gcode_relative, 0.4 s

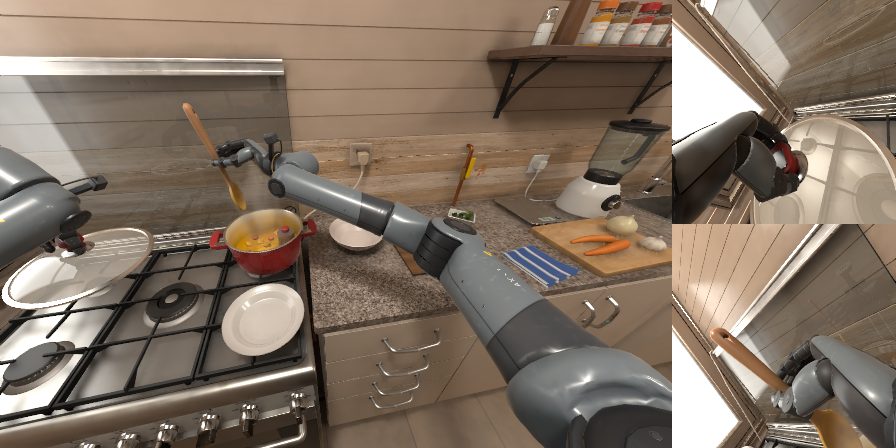R 757 118 339, 5 98 -17, 97 -1 25, 15, tips 17 31 123, 25 62 124, 6 61 124, -14 60 121. L 647 427 216, 9 9 -99, -71 -69 -12, 28, tips 17 -22 123, 26 -69 124, 6 -63 123, -14 -62 121. Base. Head -15 34. Camera 137 -22 520, 80 -22 -56, -26 -97 0

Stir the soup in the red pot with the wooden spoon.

T1 G91 G1 X0.9 Y0.7 Z-43.3 A0.0 B0.0 C0.0 S0.0
T2 G91 G1 X0.0 Y0.0 Z0.0 A0.0 B0.0 C0.0 S13.0
